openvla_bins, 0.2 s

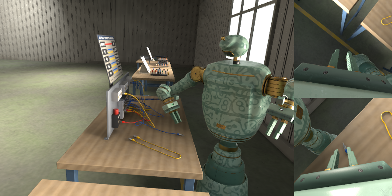R 192 144 1305, 42 90 -15, -64 18 -74, 25. L 520 151 873, -41 91 9, -37 -26 89, 25. Base. Camera 1429, 4 -96 -27

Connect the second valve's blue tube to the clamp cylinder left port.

134 143 127 129 103 121 59 128 128 128 128 128 128 57 128 128 128
